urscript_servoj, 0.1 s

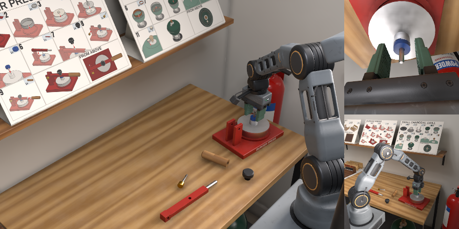R joints 31 27 101 0 52 -115, 453 -239 97, -1 0 -100, 99 -11 -1, 43. Torso joints 501. Base. Camera -263 987 1068, 55 -60 -57, -74 -68 0
servoj([0.5467, 0.4767, 1.7683, -0.0018, 0.9025, -2.0103])
rq_move(140)
set_torso([0.501])
set_base([0.000, 0.000, 0.0000])

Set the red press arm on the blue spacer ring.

servoj([0.5433, 0.4260, 1.7493, -0.0017, 0.9728, -2.0071])
set_base([0.000, 0.000, 0.0001])
